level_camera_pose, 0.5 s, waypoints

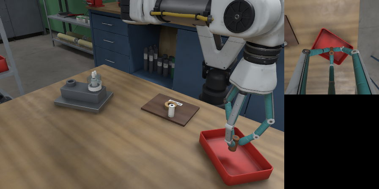R 222 349 381, 1 100 0, 22 0 -97, 13, tips 0 -13 199, 11 6 199, -12 7 199. Camera 410, 0 51 86, 100 -1 0
R556587345501600500522500403013t500500500i500500500m500500500

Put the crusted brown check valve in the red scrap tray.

R556594345500600500522500403001t500510497i486492495m514493495
